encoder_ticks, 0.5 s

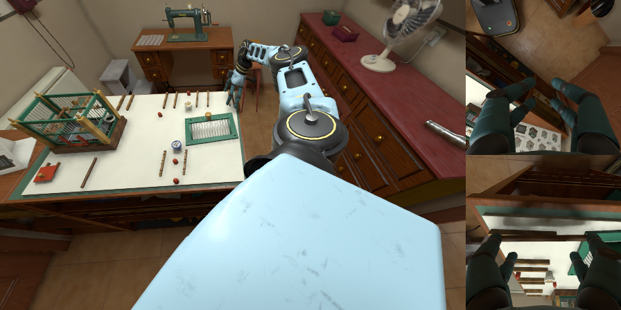R joints 79 71 -101 37 -51 70 6, 469 -629 56, 29 24 -93, -64 77 0, 112, tips 19 -69 130, 19 71 128, -19 53 134, -19 -53 134. L joints 130 49 -120 55 109 -106 -99, 525 440 353, 0 1 -100, 20 98 1, 23, tips 19 19 131, 19 -19 131, -19 -19 131, -19 20 132. Torso joints 736. Base. Head -58 57. Camera 91 -60 563, 29 -46 -84, -84 -54 0
2943,2858,896,2465,1466,2844,2121,112,19,-69,130,19,71,128,-19,53,134,-19,-53,134,3526,2603,688,2677,3292,844,919,23,19,19,131,19,-19,131,-19,-19,131,-19,20,132,736,0,0,2048,1394,2700

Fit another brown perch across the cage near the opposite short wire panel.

2969,2878,906,2509,1461,2878,2115,110,19,-59,133,19,53,134,-19,52,134,-19,-52,134,3526,2603,688,2678,3292,844,919,23,19,20,131,19,-19,131,-19,-20,131,-19,20,131,736,0,0,2048,1395,2700
